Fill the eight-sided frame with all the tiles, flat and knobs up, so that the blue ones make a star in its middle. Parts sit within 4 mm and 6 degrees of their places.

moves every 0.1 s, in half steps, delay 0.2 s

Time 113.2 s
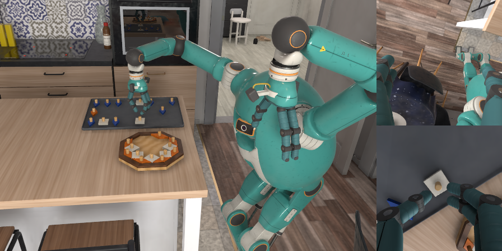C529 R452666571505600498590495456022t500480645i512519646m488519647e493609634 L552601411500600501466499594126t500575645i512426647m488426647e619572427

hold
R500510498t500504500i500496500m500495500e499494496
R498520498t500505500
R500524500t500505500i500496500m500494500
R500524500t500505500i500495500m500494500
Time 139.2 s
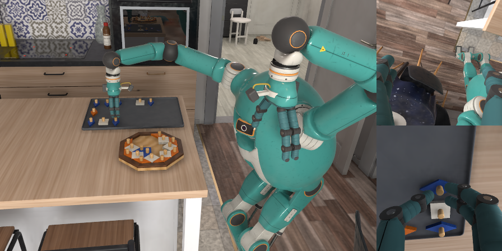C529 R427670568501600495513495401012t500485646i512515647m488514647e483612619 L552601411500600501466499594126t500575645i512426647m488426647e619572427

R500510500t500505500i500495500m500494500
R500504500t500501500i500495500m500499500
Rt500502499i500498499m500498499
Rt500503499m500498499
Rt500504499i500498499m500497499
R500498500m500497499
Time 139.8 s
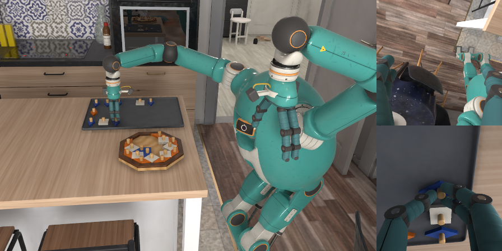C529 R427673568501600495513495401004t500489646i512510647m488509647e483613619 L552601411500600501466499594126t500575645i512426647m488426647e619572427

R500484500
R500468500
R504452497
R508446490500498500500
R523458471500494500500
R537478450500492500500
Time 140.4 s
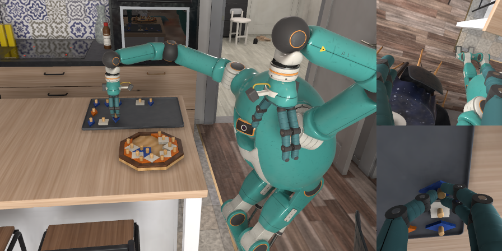C529 R427665567501600495514495401003t500489646i512510647m488509647e484610619 L552601411500600501466499594126t500575645i512426647m488426647e619572427

R550490435500490500500e497484482
R557498426500488500500
R560500421500486500500
R560500421500486500500
R560500421500486498500
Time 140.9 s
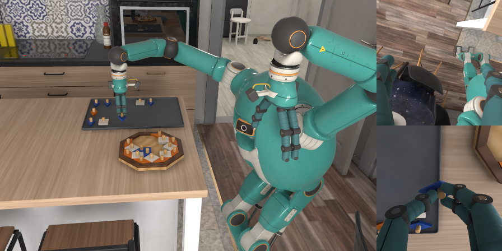C529 R439660551501600495523495403003t500489646i512510647m488509647e482607614 L552601410500600501466499594126t500575645i512426647m488426647e619572427

R560500423500486498500e489492453
R560500423500488500500e490490451
R562500421500488500500e492492449
R560500421500486500500
R560502423500486500500
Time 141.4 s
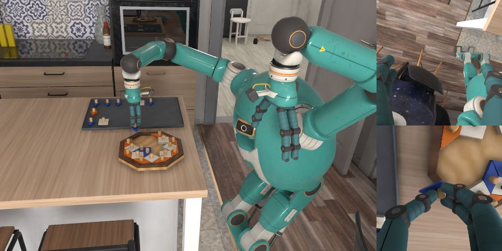C529 R456660529501600496535496406003t500489646i512510647m488509647e480605601 L552601411500600501466499594126t500575645i512426647m488426647e619572427

R557500426500488498500
R554504430500488498500
R544506442498490500500e501498451
R533508459498492500500e503494463
R520506476
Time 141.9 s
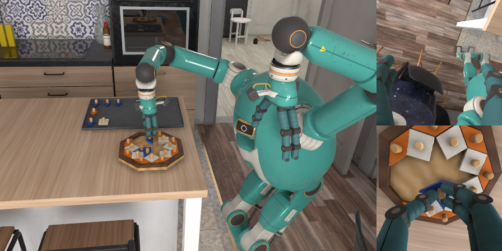C529 R472661509503600496546496411003t500489646i512510647m488509647e478605584 L552601411500600501466499594126t500575645i512426647m488426647e619572427

R508506488
hold
hold
R500500500
hold
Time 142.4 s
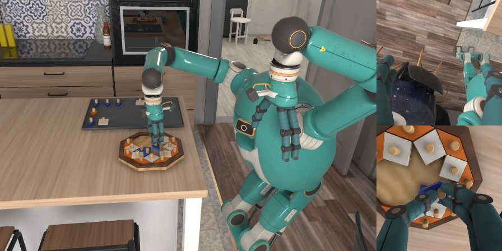C529 R476662504503600496548495413003t500489646i512510647m488509647e479605581 L552601411500600501466499594126t500575645i512426647m488426647e619572427

hold
R500508500500498500500
R500516500
R500520500502498500500
R498520500
R498514500
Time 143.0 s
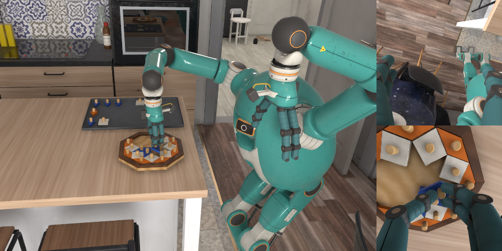C529 R476665504503600496550495413003t500489646i512510647m488509647e478606581 L552601411500600501466499594126t500575645i512426647m488426647e619572427

hold
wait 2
R500502502
R501504504500502498500
R500508502
R500510500
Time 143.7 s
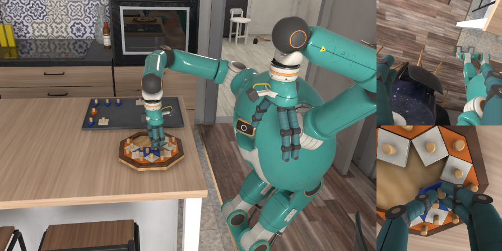C529 R476667504503600497549495413003t500489646i512510647m488509647e478608581 L552601410500600501466499594126t500575645i512426647m488426647e619572427

R502510498
R502508498500498500500
R502506498
R500506500
R500504500
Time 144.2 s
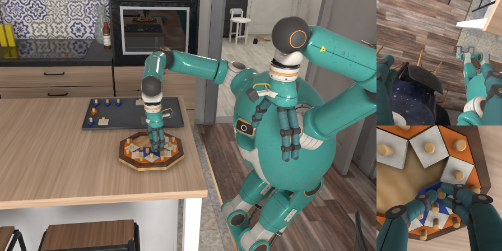C529 R476669504504600496550495413003t500489646i512510647m488509647e478609581 L552601411500600501466499594126t500575645i512426647m488426647e619572427

R500502500
hold
hold
R500502500t500502499i500498499m500498499
Rt500497499i500503499m500503499
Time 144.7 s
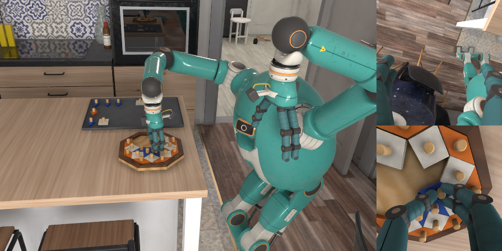C529 R476670504504600496550495413003t500489646i512510647m488509647e478609581 L552601411500600501466499594126t500575645i512426647m488426647e619572427

Rt500492500i500507500m500508500
R500500500t500491500i500508500m500510500
R500488500i500507500
R500474500
R499464504i500502500
R498460511
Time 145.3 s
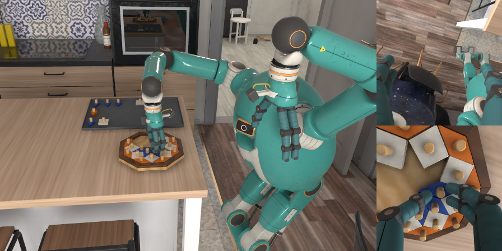C529 R476668504504600496550495413021t500480646i512519646m488519647e478608581 L552601411500600501466499594126t500575645i512426647m488426647e619572427

R496468533498504500500
R493484558500506500500e503486558
R488494582500508500500e506488582
R486498596500510500500e510494594
R486500603500512500500
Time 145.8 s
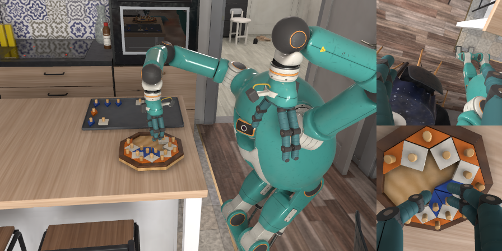C529 R474661516503600496546495411022t500480646i512519647m488519647e479604593 L552601410500600501466499594126t500575645i512426647m488426647e619572427

R486502605502512500500
R486498605502510500500
R486500605500510500500
R486502603500512500500e544498591
R486500603502512500500e549496584
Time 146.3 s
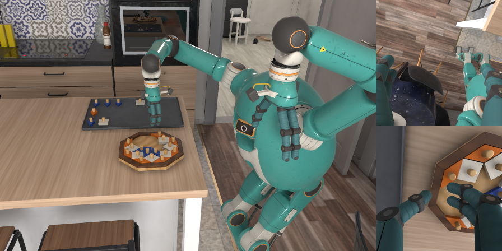C529 R470661545502600495536494407022t500480646i512519647m488519647e486605621 L552601410500600501466499594126t500575645i512426647m488426647e619572427

R486500603502510500500e552500577
R486502603500510500500
R486500603500510500500
R487500602502512500500
R486500603502512500500
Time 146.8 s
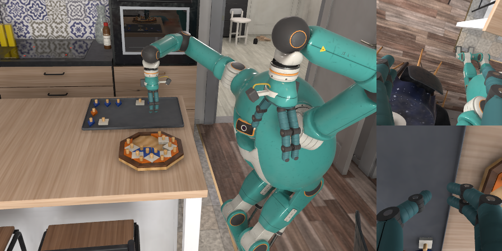C529 R466661574502600495526494404022t500480646i512519647m488519647e502606643 L552601411500600501466499594126t500575645i512426647m488426647e619572427

R486500603500510500500
R486498603500510502500
R486500603500512502500
R487506598502512500500
R487512590502510500500
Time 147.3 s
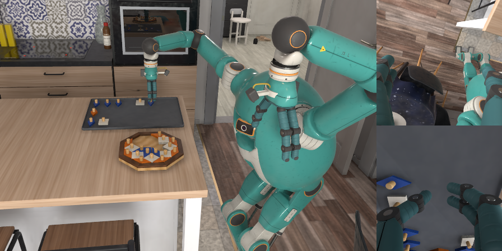C529 R463661603501600494516494401022t500480646i512519647m488519647e519606656 L552601411500600501466499594126t500575645i512426647m488426647e619572427

R488516574500508500500
R492520554500506500500
R496518533
R497514515
R499508504
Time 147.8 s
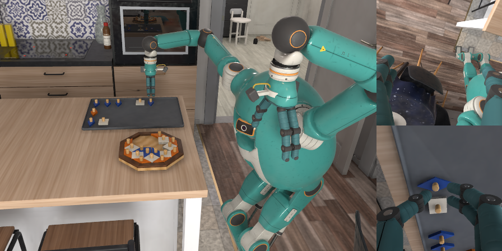C529 R460665621501600495509494401022t500480646i512519647m488519647e526605659 L552601411500600501466499594126t500575645i512426647m488426647e619572427

hold
R500500500
hold
R500502500500502500500t500505500i500496500m500496500
R500510498t500506500i500495500m500495500
R500518498t500506500i500495500m500495500
